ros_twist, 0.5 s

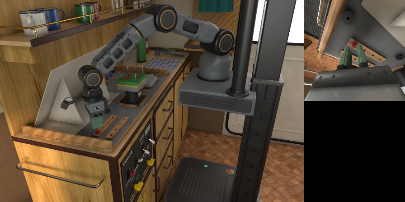R 422 457 864, 0 0 -100, 75 -67 0, 19. Base. Camera -80 1121 1341, 34 -83 -44, -93 -37 -2

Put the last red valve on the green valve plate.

twist: {linear: {x: 0.000, y: 0.001, z: -0.058}, angular: {x: 0.00, y: 0.00, z: 0.00}}
gripper: {position: 0.019}
cmd_vel: {linear: {x: 0.000, y: 0.000}, angular: {z: 0.000}}
